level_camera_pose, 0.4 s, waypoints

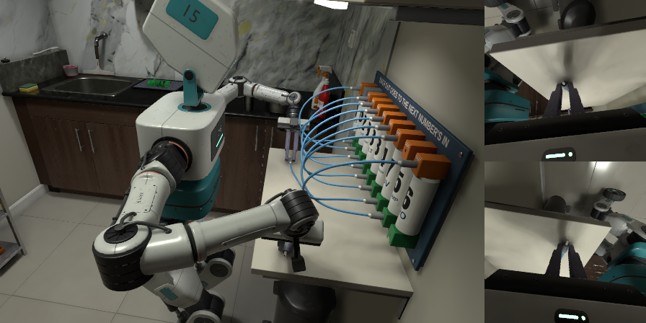R 138 564 577, 8 85 51, -99 1 15, 16. L 216 563 1065, -10 69 -72, 99 0 -14, 16. Base. Camera 582, 2 48 88, 100 -4 0
R534641394508585551401501515016 L554641516490569428599500486016 B500500500

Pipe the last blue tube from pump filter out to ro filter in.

R525642396501600509401500515016 L543642517497597477599500485016
